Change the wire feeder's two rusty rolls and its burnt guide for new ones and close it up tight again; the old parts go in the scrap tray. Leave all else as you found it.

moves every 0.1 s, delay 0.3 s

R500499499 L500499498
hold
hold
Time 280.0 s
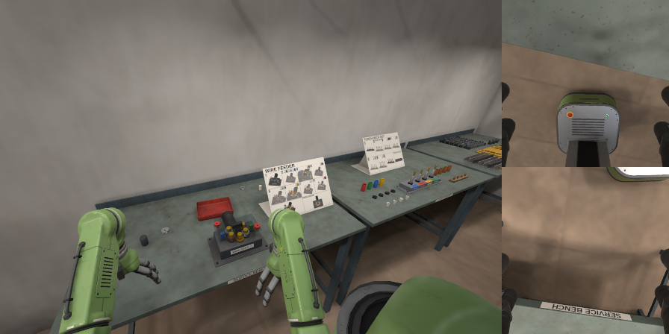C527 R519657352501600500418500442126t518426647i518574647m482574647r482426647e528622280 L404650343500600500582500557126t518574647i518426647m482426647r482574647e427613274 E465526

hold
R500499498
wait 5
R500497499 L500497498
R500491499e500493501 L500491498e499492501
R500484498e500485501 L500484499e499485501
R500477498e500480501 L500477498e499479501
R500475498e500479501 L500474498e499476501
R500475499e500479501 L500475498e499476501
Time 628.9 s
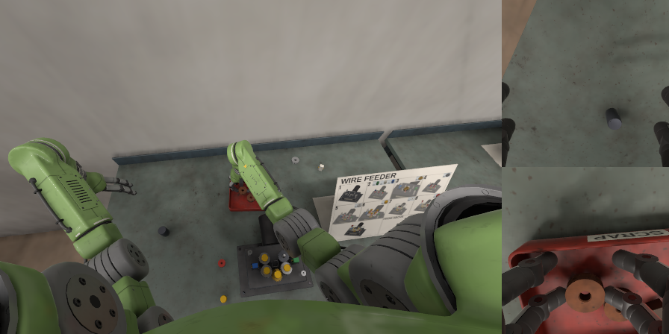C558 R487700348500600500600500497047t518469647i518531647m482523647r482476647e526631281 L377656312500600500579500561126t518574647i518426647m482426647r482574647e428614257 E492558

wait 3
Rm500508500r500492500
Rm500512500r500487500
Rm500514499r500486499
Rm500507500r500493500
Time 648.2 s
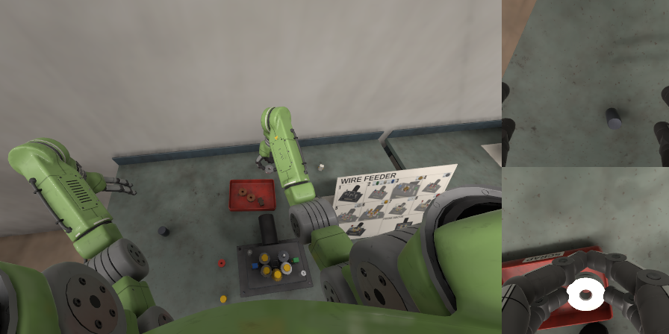C558 R513673360500600501599500490000t518496646i518507646m482523647r482477646e534623286 L377656312500600500579500561126t518574647i518426647m482426647r482574647e427614257 E492558

R480498486499484501500
R481498486500484501500
R485498489500487501500
R490499491500491500500
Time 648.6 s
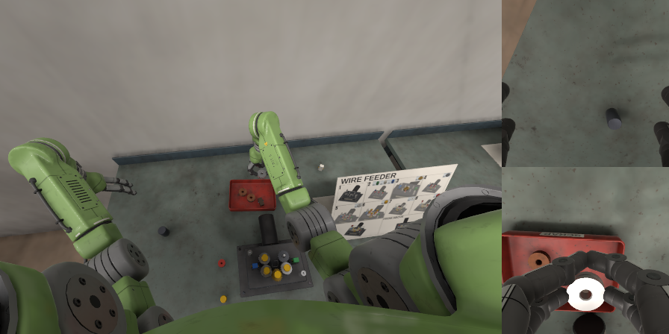C558 R504672354500600501599500514000t518496646i518507646m482523647r482477646e532623283 L377656312500600500579500561126t518574647i518426647m482426647r482574647e427614257 E492558

R496499494
R499499497500499500500
R501499499
hold
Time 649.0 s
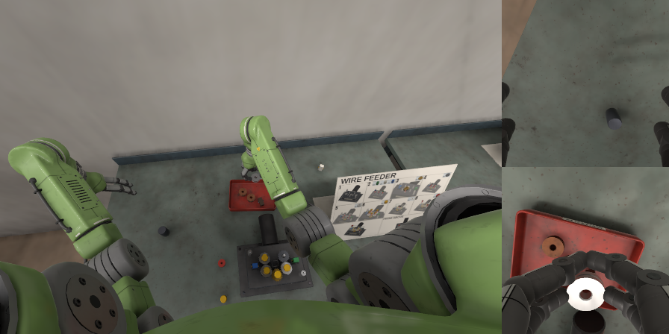C558 R498672349500600501595500531000t518496646i518507646m482523647r482477646e530623280 L377656312500600500579500561126t518574647i518426647m482426647r482574647e427614257 E492558

hold
hold
hold
B495499500
B486497500
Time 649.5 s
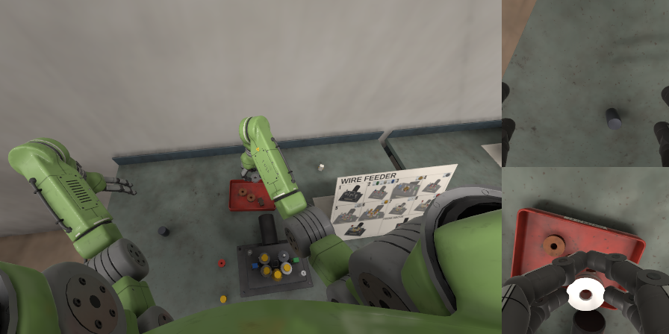C558 R498672349500600501595500531000t518496646i518507646m482523647r482477646e530623280 L377656312500600500579500561126t518574647i518426647m482426647r482574647e427614257 E492558

B474494500
B463492500
B453490500
B446488500
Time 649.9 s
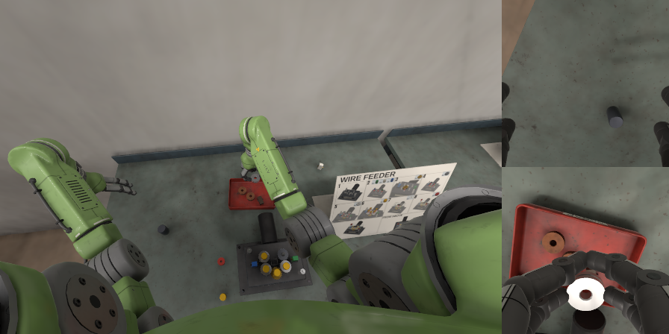C559 R499672348500600500595500531000t518496646i518507646m482523647r482477646e531622278 L378656311500600500579500561126t518574647i518426647m482426647r482574647e428614256 E492558

B440487499
B437487499
B436487500
B439486500
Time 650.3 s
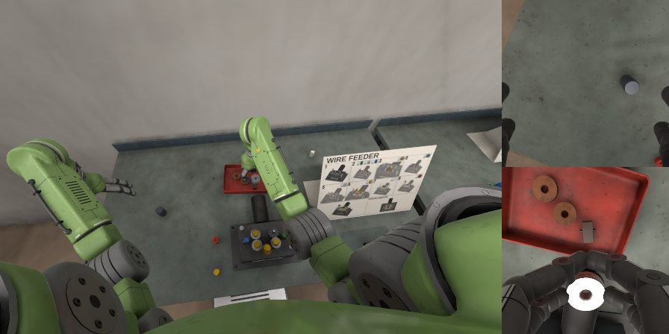C558 R498672348500600501595500531000t518496646i518507646m482523647r482477646e530623282 L377655311500600501579500561126t518574647i518426647m482426647r482574647e427614259 E492558

B442487500
B448489500
B455491500
B465492500
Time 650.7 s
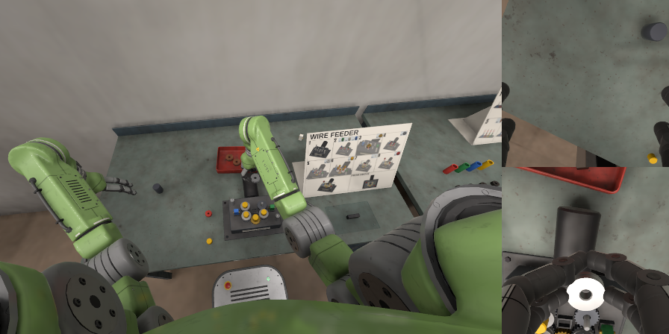C558 R498672349500600501595500531000t518496646i518507646m482523647r482477646e529623283 L377656313500600501579500561126t518574647i518426647m482426647r482574647e426614261 E492558

B476495500
B488497500
hold
hold
